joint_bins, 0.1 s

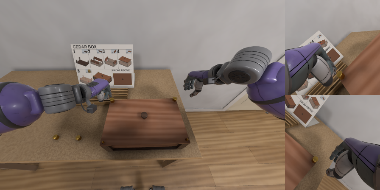R joints 70 64 -41 128 55 -79 42, 470 -221 197, 0 0 -100, 98 19 0, 29, tips 15 25 124, 21 69 126, 4 68 125, -12 69 122. L joints 100 71 -93 136 24 -52 70, 469 164 167, 28 -9 -96, -91 30 -30, 0, tips 23 -44 82, 17 -48 124, 6 -44 75, -10 -40 67. Torso joints 441. Base. Head 0 49. Camera 160 0 522, 66 0 -75, 0 -100 0

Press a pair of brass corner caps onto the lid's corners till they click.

128 128 128 128 128 128 128 76 128 128 128 128 128 128 128 128 128 128 128 128 127 128 128 128 126 128 129 0 128 128 128 128 128 128 128 128 128 128 128 128 128 128 128 128 128 128
